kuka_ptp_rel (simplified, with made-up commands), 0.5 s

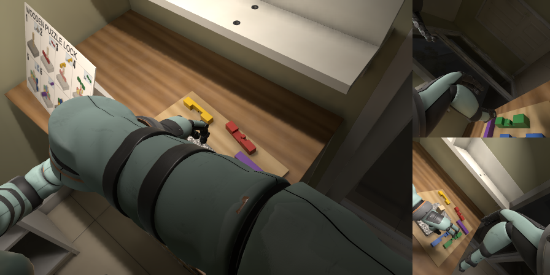R joints 147 37 -93 111 -110 90 -103, 401 68 1098, 0 0 -100, 100 0 0, 81, tips 13 -10 103, 18 89 104, 3 90 105. L joints 23 37 -9 123 100 -68 -13, 445 104 903, 21 -52 -83, -30 77 -56, 46, tips 13 -10 104, 18 -68 105, 4 -69 105. Torso joints 191. Base. Camera 265 -134 1507, 39 39 -84, 63 -77 -6

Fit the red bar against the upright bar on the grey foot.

R: PTP_REL {A1 0.11, A2 -0.46, A3 0.03, A4 -0.34, A5 0.07, A6 0.13, A7 -0.01}
L: PTP_REL {A1 -0.18, A2 0.12, A3 0.25, A4 -0.03, A5 0.39, A6 0.02, A7 -0.28}
L: GRIP(45.8)
SET_base({forward 0.7, left 23.9, turn_left -2.14})
